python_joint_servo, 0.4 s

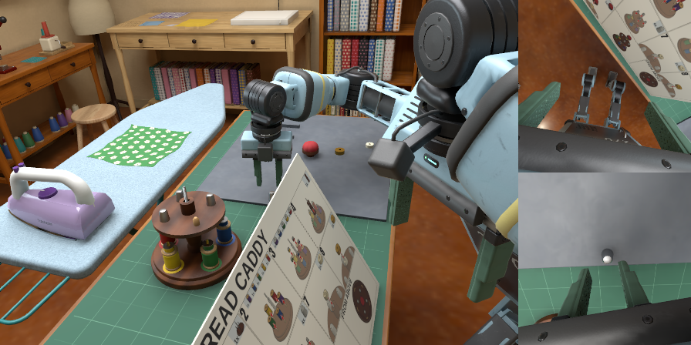R joints -26 83 68 121 92 -102 -38, 353 -488 67, 1 -1 -100, -89 46 -2, 36. L joints 143 18 -64 102 -59 115 -83, 361 53 299, 0 0 -100, 0 -100 0, 110. Torso joints 356. Base. Camera 618 301 592, -25 -82 -52, -94 33 -7
right.servo_j([-0.446, 1.440, 1.188, 2.120, 1.601, -1.774, -0.661])
right.gripper.move(0.036)
left.servo_j([2.504, 0.310, -1.122, 1.786, -1.029, 1.998, -1.455])
left.gripper.move(0.110)
torso.move(0.356)
base.move(0.000, 0.000, 0.000)

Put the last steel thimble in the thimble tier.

right.servo_j([-0.452, 1.414, 1.177, 2.138, 1.585, -1.769, -0.668])
